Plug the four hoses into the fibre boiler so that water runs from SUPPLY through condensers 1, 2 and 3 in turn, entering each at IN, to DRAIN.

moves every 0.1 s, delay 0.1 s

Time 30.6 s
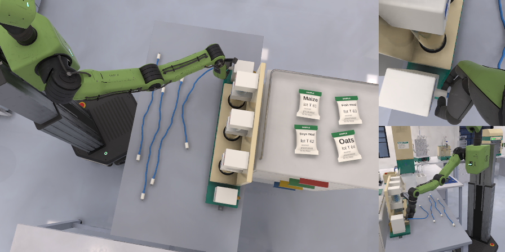C577 R547858403551566554476572435006t516532607i518560609m506545562r490543555e460801367

R499500500t500492500i499509499m500499505r500498505
Rt501496500i499509499m500500507r500499506
Ri499505499m500501507r500500507
Rm500500506r500499506
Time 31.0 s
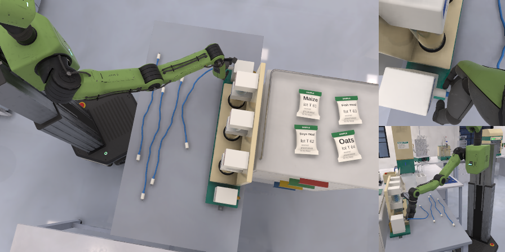C577 R546858403551566554476572435017t517525607i517569607m506544567r490542560e460801367

R499499499i500498500m500499505
R495494496499500500500r500499503
R490489492m500499502
R482486489498500500500r500500501
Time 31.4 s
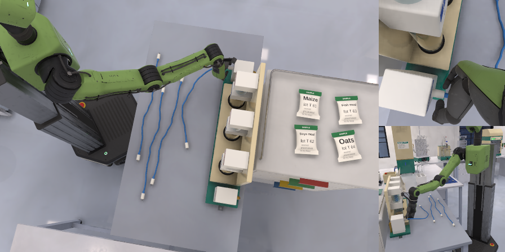C577 R545856402551567554476571434015t517526607i517568607m506544573r490541565e459803366

R475487487m500500501
R473496478496498501500
R475508468493496502500
R480517461491495502500
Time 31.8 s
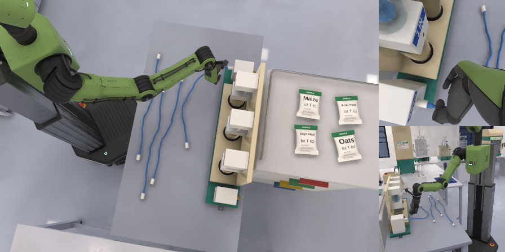C577 R535853394550570551477568430015t517526607i517567607m506544574r490540566e451814360

R485522458490494503500
R486523456490494503500
R484521456489493503500
R483519455489492504500
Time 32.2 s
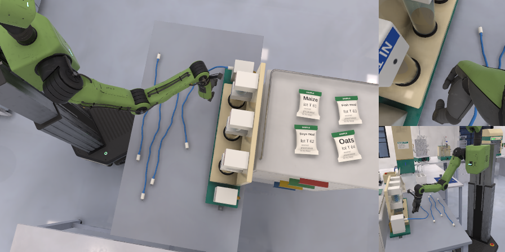C577 R528863375543579545481556420015t517526607i517567607m506544574r490540566e445821349

R482518455489492504500
R481516455489492505500
R480514455488492505500
R479512455488491505500
